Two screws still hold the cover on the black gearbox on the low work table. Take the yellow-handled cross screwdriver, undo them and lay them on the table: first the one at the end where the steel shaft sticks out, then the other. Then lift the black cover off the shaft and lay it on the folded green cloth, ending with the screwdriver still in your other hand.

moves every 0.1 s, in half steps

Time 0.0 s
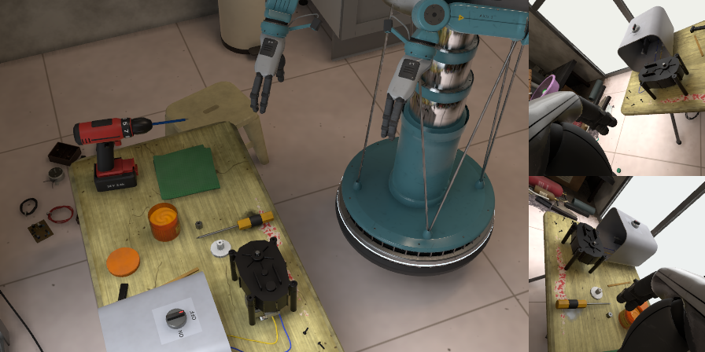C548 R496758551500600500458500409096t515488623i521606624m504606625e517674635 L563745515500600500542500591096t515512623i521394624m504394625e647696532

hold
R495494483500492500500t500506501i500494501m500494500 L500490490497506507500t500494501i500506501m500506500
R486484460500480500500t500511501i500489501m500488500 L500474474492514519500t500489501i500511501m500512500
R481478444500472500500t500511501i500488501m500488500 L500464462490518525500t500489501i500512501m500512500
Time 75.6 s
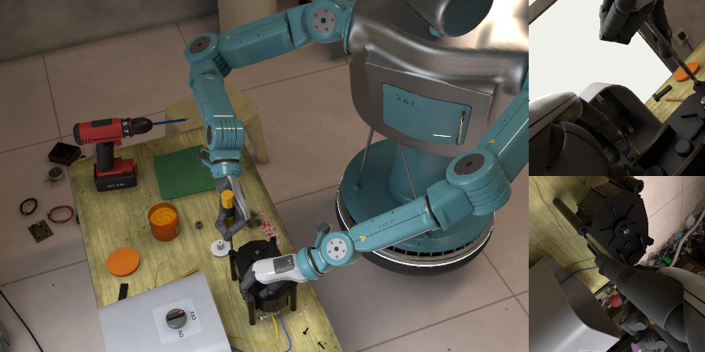C548 R466772452451533419578557476000t576584584i523538564m504534561e460742564 L488795437465593496592535514013t515467624i521439625m505439625e589726450

R525510492498428499500
R526510493498428499500
R529508495498424499500
R534508502497418500500
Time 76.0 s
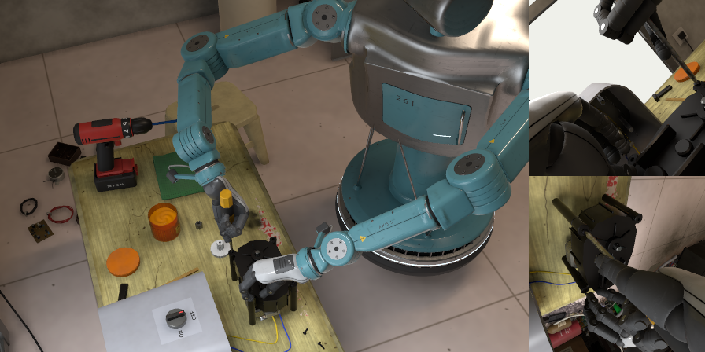C548 R474772450499534406580556520000t576584584i523538564m504534561e458739561 L488795437465594496593535514013t515467624i521439625m505439625e589726450

R530508504497432500500
R516506503497464500500 Lt500506502
hold
hold
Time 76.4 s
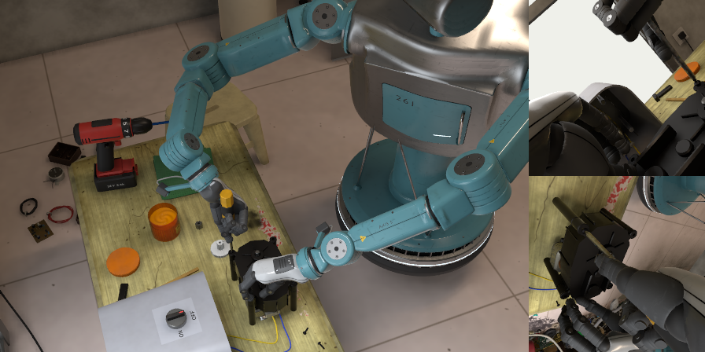C548 R478772451521533408574557537000t576584583i523538564m504534562e459742555 L488795437465594496593535514013t515467625i521439625m505439625e589726450

hold
R500500500
R497494500498504499500
R485494496500534500500 Lt499506501
R470496496500566500500
R466500498500576500500
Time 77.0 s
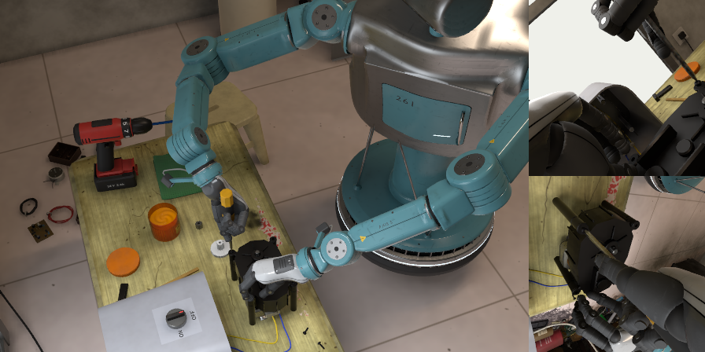C548 R473771450498534406580557518000t576584583i523538564m504534562e458740560 L488795437465594496593535514013t515467625i521439625m505439625e589725450

R468500505498574499500
R472500509498572499500e505506519
R474500513500572500500e513532506
R473500514500576500500e519548489
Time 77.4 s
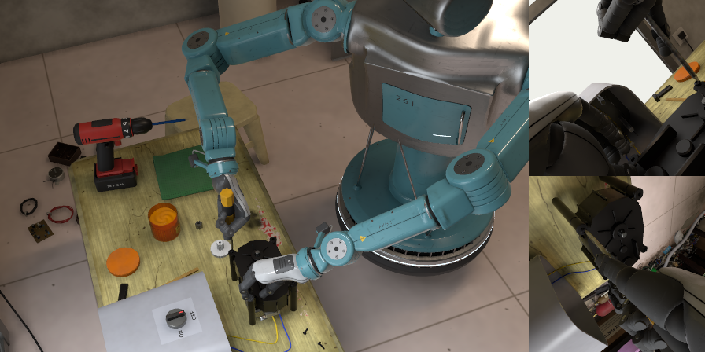C548 R466771453450533420578557475000t576584583i523538564m504534562e459740565 L488795437465594496593535514013t515467624i521439625m505439625e589725450

R469500519500582500500e524558473
R470500525498586499500
R476500530500588500500
R481500533500588500500
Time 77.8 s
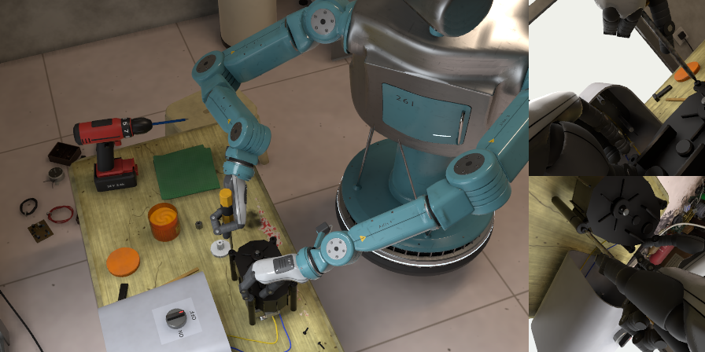C548 R458771459414533461551556435000t576584583i523538564m504534562e465753557 L488795437465594496593535514013t515467624i521439625m505439625e589725450

R488500537500588500500
R494502536503588500500
R502502535503588500500
R508502532503576500500 Lt499506501
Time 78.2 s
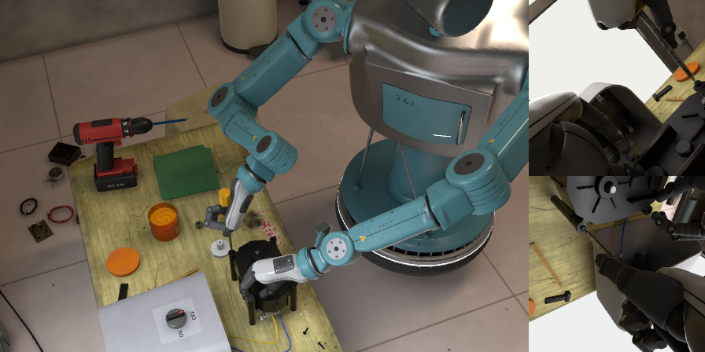C548 R456770469408533519503556417000t576584583i523538564m504534562e475762540 L488795437465594496593535514013t515467624i521439625m505439625e589725450

R508504519503544500500
R503508505
R500510500502502501500
R499510494502486501500
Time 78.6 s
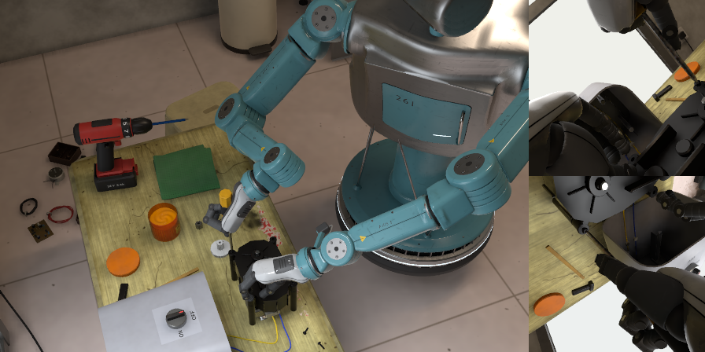C548 R458771472413533537486556418000t576584583i523538564m504534562e478763535 L488795437465594496593535514013t515467624i521439625m505439625e589725450

R495508481503454500500
R494508469503428500500
R499508463503416500500 Lt499506501
R506508464502414501500
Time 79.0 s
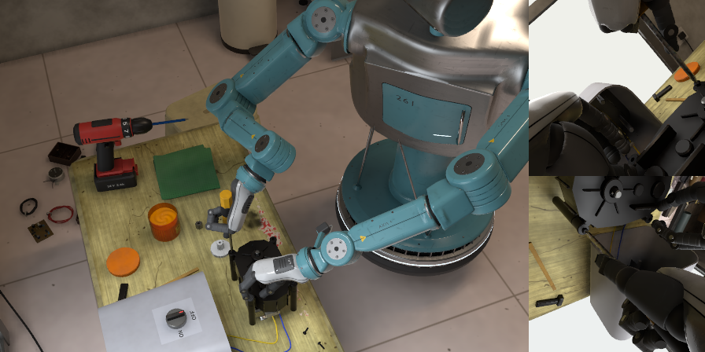C548 R457771465406533496523557421000t576584583i523538564m504534562e471760547 L488795437465593496593535514013t515467624i521439625m505439625e589726450

R512508466502412501500
R515508469500412500500
R521510471500412500500
R526510474500414500500
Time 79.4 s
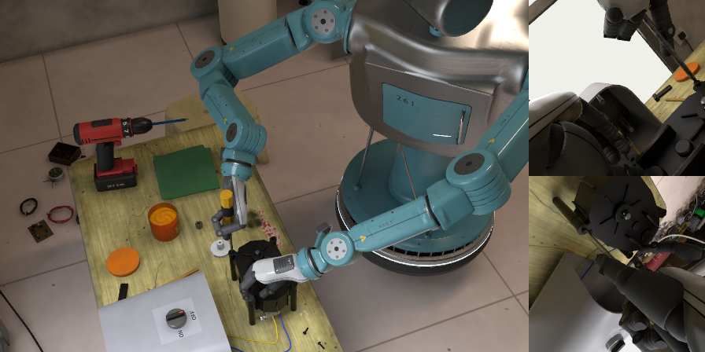C548 R461771456426533442565557449000t576584583i523538564m504534562e462748562 L488795437465593496593535514013t515467624i521439625m505439625e589726450

R528510481500420500500
R526510487500428500500
R524510489500432500500
R523508493498432499500
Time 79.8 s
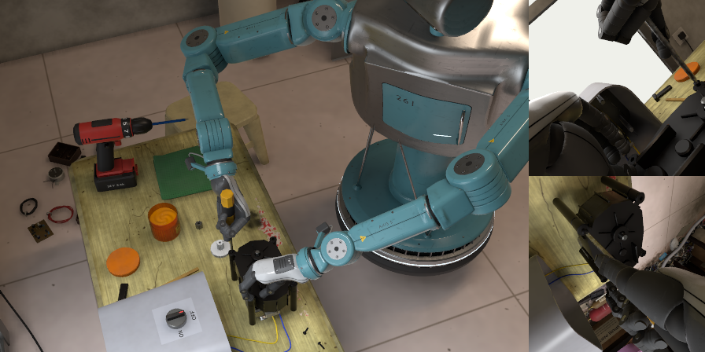C548 R468771451466533412582557490000t576584583i523538564m504534561e458737564 L488795437465594496593535514013t515467624i521439625m505439625e589726450

R528508497498428499500
R533508501497420500500
R533504504497426500500
R519498502498456499500
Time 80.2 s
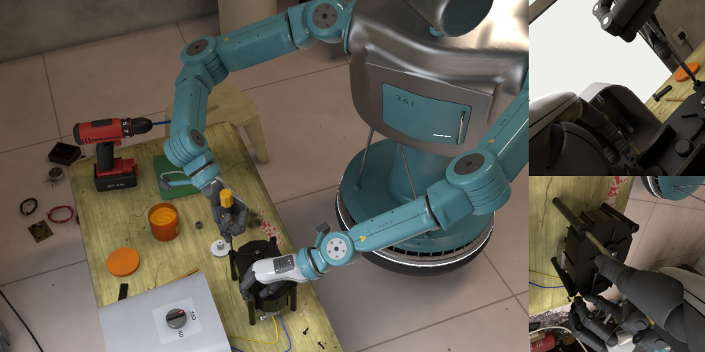C548 R476771451515533407576557532000t576584583i523538564m504534561e459740556 L488795437465594496593535514013t515467624i521439625m505439625e589726450

R501494498500498500500
R481494495500542500500
R467498496500570500500
R466500501500576500500
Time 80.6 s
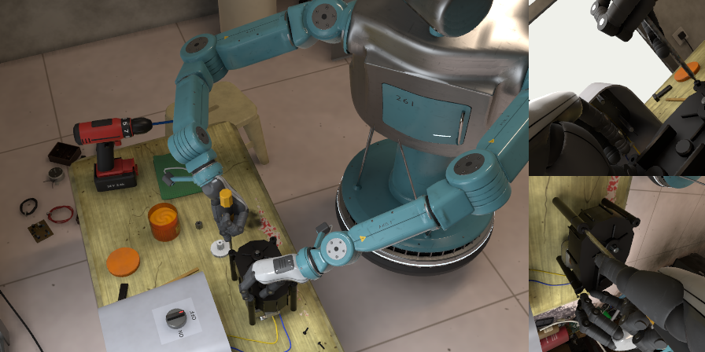C548 R473771450494534406581557515000t576584583i523538564m504534562e458738560 L488795437465594496593535514013t515467624i521439625m505439625e589726450

R472500506500572500500
R474500510498570499500e506510518
R472500513498572499500e512532504
R471500517500576500500e517546488 Lt500506501
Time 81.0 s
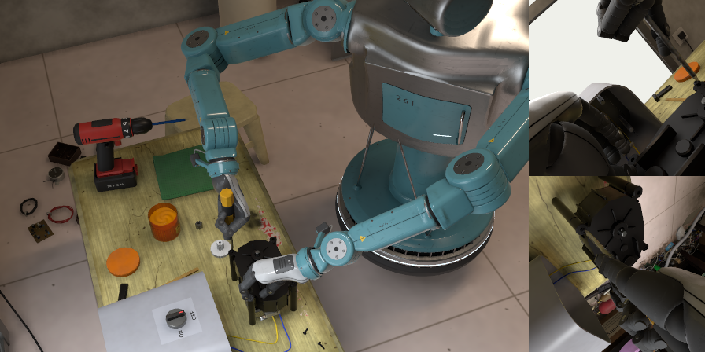C548 R465771453448534421578557473000t576584583i523538564m504534562e459739565 L487795437465594496593535514013t515467624i521439625m505439625e589726450

R471500520500582500500
R473500524500586500500
R478500531500588500500 Lt499505502
R482500535500588500500
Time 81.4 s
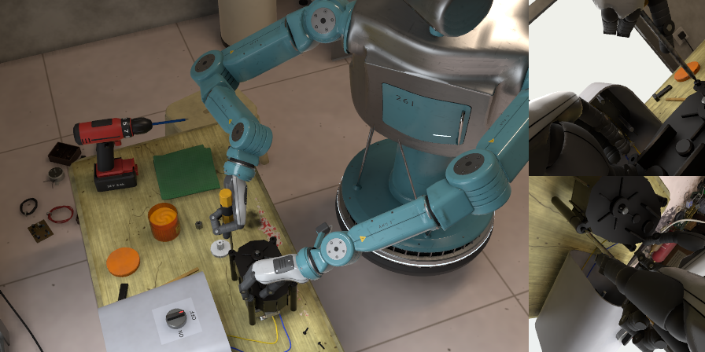C548 R458770460413533464549556433000t576584583i523538564m504534562e464752556 L488795437465594496593535514013t515467624i521439625m505439625e589726450

R490500535502588501500
R497502539502590501500
R503500538503590500500
R507502529503568500500
